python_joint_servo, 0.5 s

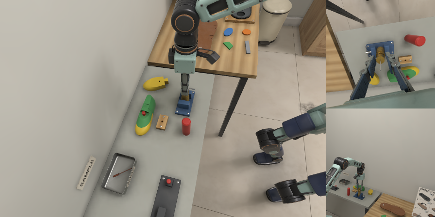R joints 25 45 7 72 -5 62 -4, 598 -224 923, 1 -1 -100, 25 97 0, 33. Torso joints 326. Camera 665 185 1472, 4 -51 -86, -99 11 -11
arm.servo_j([0.442, 0.786, 0.114, 1.258, -0.092, 1.087, -0.068])
arm.gripper.move(0.033)
torso.move(0.326)

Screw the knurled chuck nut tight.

arm.servo_j([0.588, 0.815, 0.370, 1.255, -0.307, 1.112, -1.031])
